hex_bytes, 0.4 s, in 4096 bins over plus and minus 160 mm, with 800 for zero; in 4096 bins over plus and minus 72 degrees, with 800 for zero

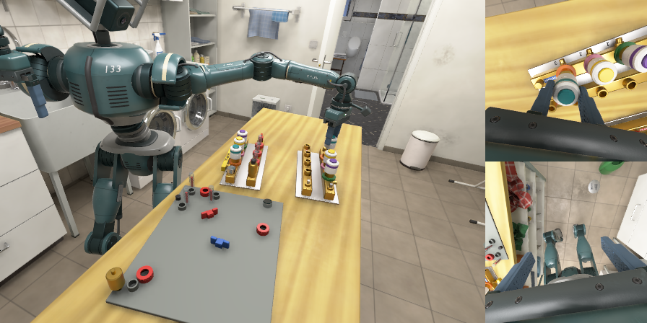R -508 231 550, 0 100 0, -100 0 5, 110. L 356 400 836, 0 100 0, -71 0 -71, 39. Base. Camera 1383, 3 52 85, 100 -6 0

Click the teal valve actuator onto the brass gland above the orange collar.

8008008008008008000007F97FA824800800800FFF800800800
